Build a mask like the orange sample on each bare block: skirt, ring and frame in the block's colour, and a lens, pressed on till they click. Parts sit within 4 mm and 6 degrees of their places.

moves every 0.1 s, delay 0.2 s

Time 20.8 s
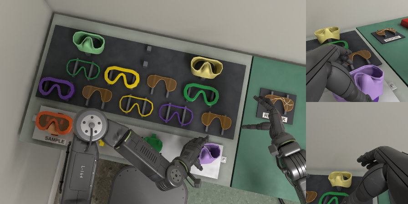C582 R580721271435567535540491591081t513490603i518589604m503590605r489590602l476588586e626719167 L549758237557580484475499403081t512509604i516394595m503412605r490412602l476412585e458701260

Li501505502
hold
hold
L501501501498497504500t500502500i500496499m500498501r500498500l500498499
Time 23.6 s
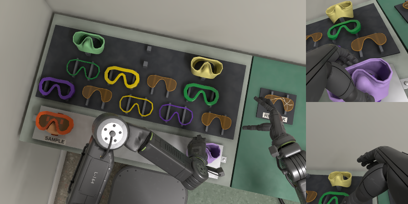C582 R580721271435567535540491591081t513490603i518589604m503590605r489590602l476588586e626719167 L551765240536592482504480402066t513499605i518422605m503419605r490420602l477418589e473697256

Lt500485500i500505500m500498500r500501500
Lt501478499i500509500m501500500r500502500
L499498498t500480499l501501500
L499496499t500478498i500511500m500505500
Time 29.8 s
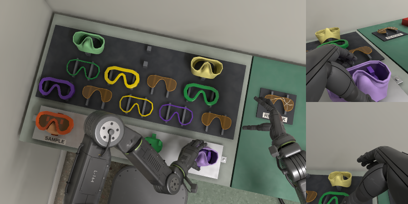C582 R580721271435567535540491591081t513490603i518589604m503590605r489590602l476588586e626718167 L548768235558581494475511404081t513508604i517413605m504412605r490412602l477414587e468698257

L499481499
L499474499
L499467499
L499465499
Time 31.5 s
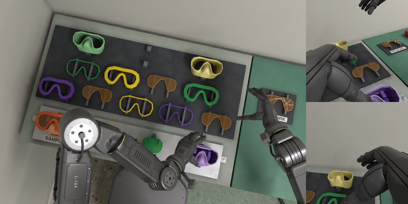C582 R576727281437571531537492593081t513490603i518589604m503590605r489590602l476588586e622726181 L542747243558581494476511404081t513510603i517412605m504410605r490410602l477412586e452680256

R475535550496495491500 L460479544
R476536549497496492500 L460481545e442500483
R476537549497496492500 L459482545e447503481
R478536546497496493500 L459484546e452508482
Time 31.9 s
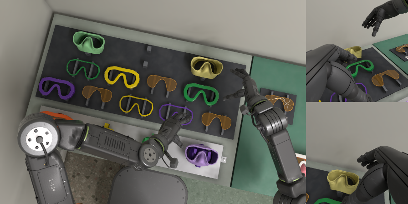C582 R568739299442579522529495595081t513490603i518589604m503590605r489590602l476588586e612731200 L528739259558581494475511404081t513511603i517412605m504410605r490410602l477412586e430675252

R480534541497496493500 L459484546e459505481
R484528532498498494500 L459486546e466508483
R488522524499499495500 L459487545e471508484
R494513513 L459489545e475512487
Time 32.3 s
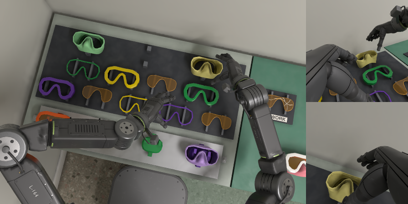C582 R561750314447584516524497597081t513490603i518589604m503590605r489590602l476588586e598732215 L516734274558581494475510404081t513511603i517412605m504410605r490410602l477412586e412677245

R498505506 L460489546e479517491
L460491546e483518494
R500499499500500500500 L461493544
L466495539
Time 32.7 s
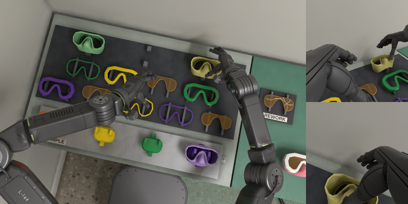C582 R557758322452587513522497598081t513490603i518589604m503590605r489590602l476588586e591732220 L500729292559581494475510404081t513511603i517412605m504410605r490410602l477412586e402680240

L472496531
L483497519
hold
hold
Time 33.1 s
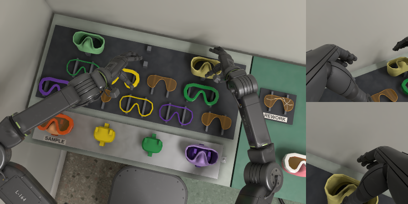C582 R557758322452587513522497598081t513490603i518589604m503590605r489590602l476588586e591732221 L487727307559581494475510404081t513511603i517412605m504410605r490410602l477412586e398685239

hold
hold
hold
hold
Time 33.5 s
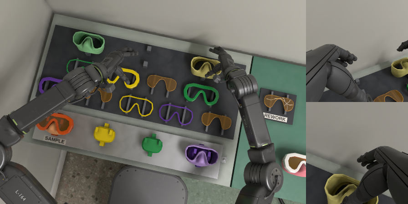C582 R557758322452587513522497598081t513490603i518589604m503590605r489590602l476588586e591732221 L485727309559581494475511404081t513511603i517412605m504410605r490410602l477412586e398686239

R501499498 L502499498
hold
hold
L501500498
hold
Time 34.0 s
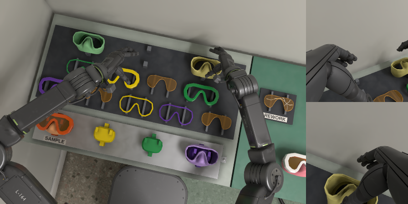C582 R557758322452587513522497598081t513490603i518589604m503590605r489590602l476588586e591732220 L486727309559581494475511404081t513511603i517412605m504410605r490410602l477412586e398686239

hold
R500509499
R499519499500499500500
R499526499
R500525499
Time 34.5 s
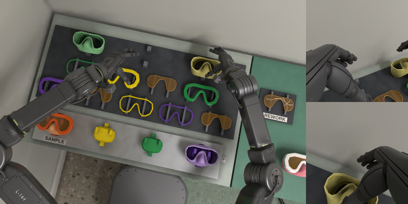C582 R557760322452587513522497598081t513490603i518589604m503590605r489590602l476588586e591732220 L486727309559581494475511404081t513511603i517412605m504410605r490410602l477412586e398686239

R500521499
R500516499
R500511499
R500508499
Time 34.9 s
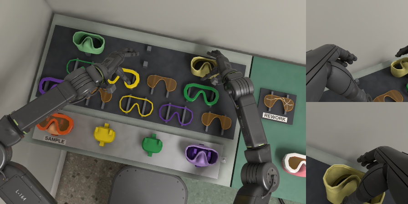C582 R557768322451587513521498598081t513490603i518589604m503590605r489590602l476588586e590735220 L486727309558581494475511404081t513511603i517412605m504410605r490410602l477412586e398686239

R500505498
hold
hold
hold
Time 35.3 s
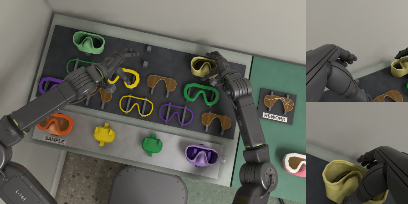C582 R557771322452587513521498598081t513490603i518589604m503590605r489590602l476588586e589737220 L486727309558581494475511404081t513511603i517412605m504410605r490410602l477412586e398686239

Rt500502501i500498501m500497500r500497500l500498501
Rt500508501i500492501m500492500r500492500l500494503
Rt500511501i500488501m500488500r500488500l500492504
Rt500512500i500488500m500488500r500488500
Rt500511500i500490500m500488500r500489500l500494503
Rt500505500i500499500m500499500r500495500l501494502
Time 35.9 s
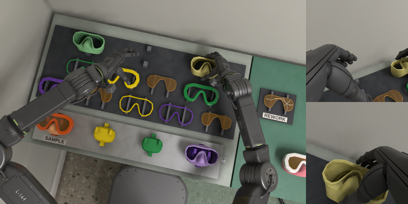C582 R557771322452587513521497598073t513497605i518581606m503582605r490582602l476583588e589737220 L486727309558581494475511404081t513511603i517412605m504410605r490410602l477412586e398686239

Rt500512501i500497501m500501500r500499500
Rt500519500i500494501m500499500r500499500
R500498499t499520500i500492501m500497500r500498500l500499500
R500496499t499520499i500490500m500495500l500498501
